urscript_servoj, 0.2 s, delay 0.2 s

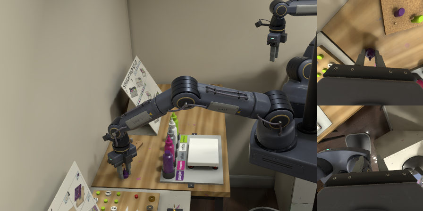R joints -40 -29 -12 128 -23 91 32, 201 -237 332, 0 0 -100, 1 -100 0, 39. L joints 31 61 5 55 -27 56 -30, 565 473 15, 0 0 -100, -25 -97 0, 28. Torso joints 577. Base. Camera -219 1345 951, 50 -73 -48, -84 -54 -6
servoj([-0.7048, -0.5054, -0.2075, 2.2329, -0.4042, 1.5912, 0.5546]) # right
rq_move(165) # right
servoj([0.5493, 1.0599, 0.0945, 0.9681, -0.4640, 0.9855, -0.5296]) # left
rq_move(191) # left
set_torso([0.577])
set_base([0.000, 0.000, 0.0000])

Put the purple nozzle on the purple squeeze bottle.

servoj([0.5207, 0.9741, 0.0632, 1.0387, -0.4275, 0.9985, -0.3712]) # left
rq_move(253) # left
set_base([0.000, 0.000, 0.0001])
